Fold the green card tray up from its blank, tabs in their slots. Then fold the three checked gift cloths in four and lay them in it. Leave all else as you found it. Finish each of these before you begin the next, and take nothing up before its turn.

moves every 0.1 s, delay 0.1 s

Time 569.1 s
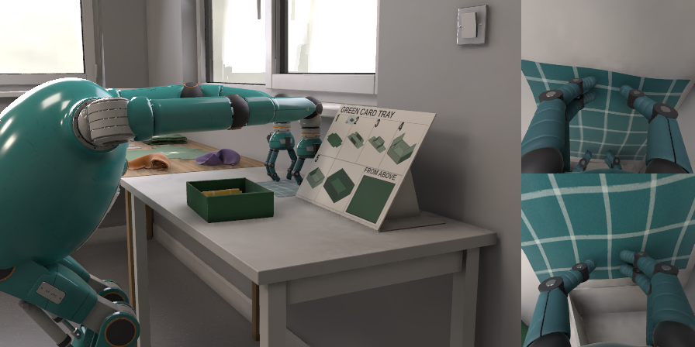C510 R539592696502600497593500536033t500474646i512525646m488525647e482534648 L518594738500600500587500550033t500526646i512476647m488476647e443528746

R500505499 L500504500
L500504500i500499500
hold
R500504500
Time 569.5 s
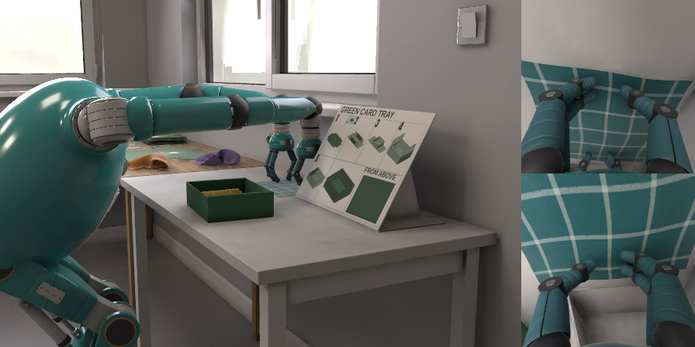C510 R539592696502600497593499536033t500475645i512525646m488525647e482534648 L518594738500600500587500550032t500526646i512477646m488476646e444528746

hold
L500504500i500498501
hold
Ri500499501 Lm500499501
Rt500505500i500496501m500494500 Lt500495500i500504501m500504501
hold
Ri500495500 Lt500495500i500504500m500505500
Rt500505500i500495500m500494500 Lt500495500i500505500m500505500
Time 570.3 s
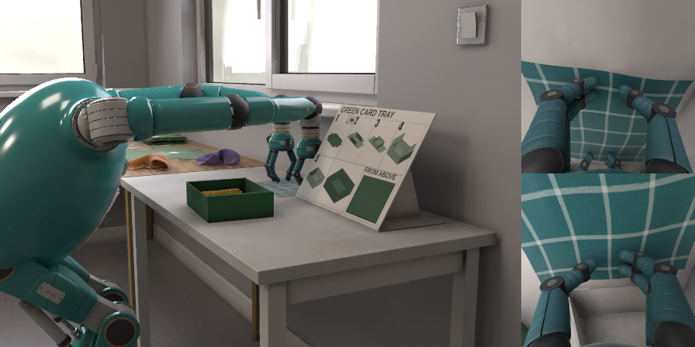C510 R539592696502600497593499536027t500478645i512523647m488521647e482534648 L517594738500600500587500550027t500523646i512479647m488478647e443528746

R500505499t500505500i500495500m500494500 Lt500495500i500505500m500505500
Ri500495500 L501504501t500495500m500505500
Rt500504500i500496500m500494499 Lt500495500i500505500m500505500
Rt500504500i500496500m500494499 Lt500495500i500505500m500505500
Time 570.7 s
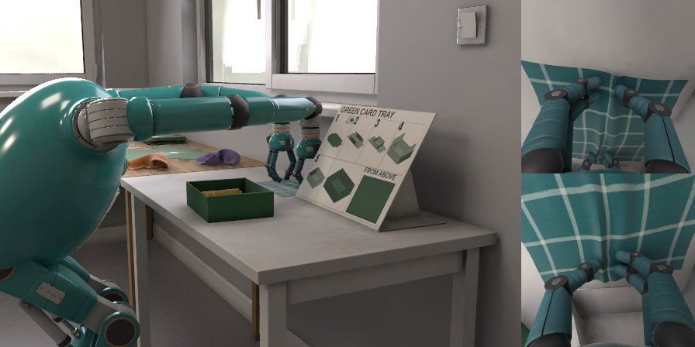C510 R539592696502600497593499536017t500483645i512518646m488515647e482534647 L518594738500600500587500550018t500518646i512483647m488483647e444528746

Rt500504501i500496501m500495500 Lt500494500m500505500
R500504500t500504500m500495500 L500504501500501501500t500494500i500505500m500505500
Rt500504500i500496500m500496500 Lt500495500i500505500m500505500
Rt500505500i500495500m500495500 Lt500495500i500505500m500505500
